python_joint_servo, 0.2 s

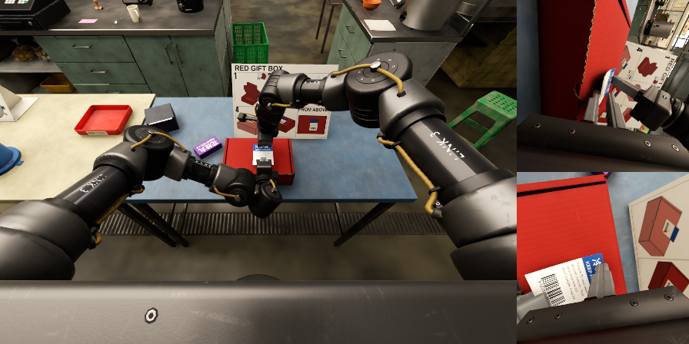R joints 89 -3 -119 60 -51 3 -113, 652 -9 94, 24 14 -96, 97 0 24, 0. L joints 67 3 -117 98 -6 -94 34, 552 -18 101, 91 0 -40, 40 0 91, 14. Torso joints 819. Base. Head 0 56. Camera 120 0 683, 56 0 -83, 0 -100 0
right.servo_j([1.546, -0.044, -2.071, 1.042, -0.890, 0.059, -1.979])
right.gripper.move(0.000)
left.servo_j([1.175, 0.057, -2.046, 1.704, -0.111, -1.643, 0.586])
left.gripper.move(0.014)
torso.move(0.819)
base.move(0.000, 0.000, 0.000)
head.move(0.000, 0.978)

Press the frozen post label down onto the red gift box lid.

right.servo_j([1.569, -0.004, -2.045, 1.174, -0.912, -0.001, -1.919])
left.servo_j([1.169, 0.073, -2.046, 1.778, -0.113, -1.704, 0.587])
left.gripper.move(0.019)
